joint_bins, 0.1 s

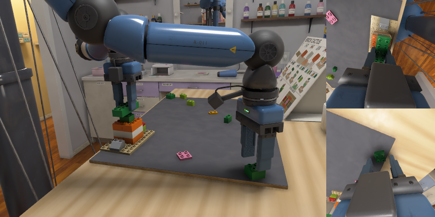R joints -6 31 52 0 -83 -17, 593 -163 54, 0 0 -100, 38 -92 0, 50. L joints -49 -9 117 0 -109 -53, 259 -7 122, 0 0 -100, -98 22 0, 30. Torso joints 832. Base. Camera 497 -671 321, -18 94 -29, 98 18 -5

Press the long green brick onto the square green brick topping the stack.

128 129 126 128 129 128 135 128 128 128 128 128 128 0 128 128 128 128
